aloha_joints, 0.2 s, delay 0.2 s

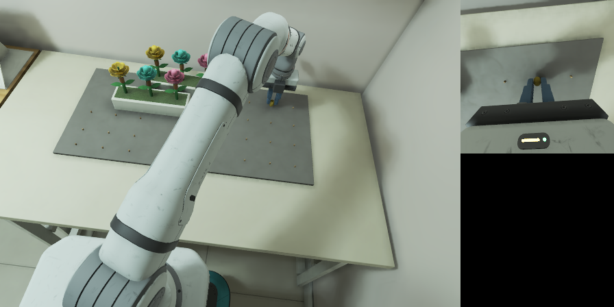R joints 23 59 65 0 56 -23, 697 -267 37, 0 0 -100, 0 -100 0, 15. Torso joints 495. Base. Camera 13 -130 738, 54 -2 -84, 9 -99 8
[0.397, 1.034, 1.134, 0.000, 0.971, -0.399, 0.14, 0.495, 0.000, 0.000, 0.000]

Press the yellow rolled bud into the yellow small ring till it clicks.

[0.388, 0.980, 1.151, 0.000, 1.008, -0.390, 0.11, 0.495, 0.000, 0.000, 0.000]
